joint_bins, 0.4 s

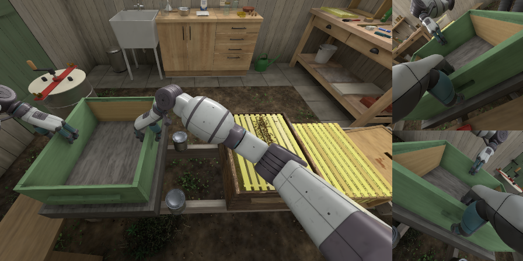R joints 75 10 -60 87 67 -73 -31, 656 214 845, 0 0 -100, -2 100 0, 34, tips 22 29 153, 29 84 155, 6 84 154. L joints 64 64 -36 65 106 -91 -97, 648 610 848, 1 0 -100, -3 100 0, 35, tips 22 -28 153, 30 -83 155, 6 -84 154. Torso joints 463. Base. Head 0 49. Camera 203 0 1420, 66 0 -75, 0 -100 0

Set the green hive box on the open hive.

128 128 128 128 128 128 128 39 128 133 128 128 122 128 128 123 128 130 129 124 127 130 129 127 45 128 124 128 128 133 128 128 133 128 128 128 128 128 128 128
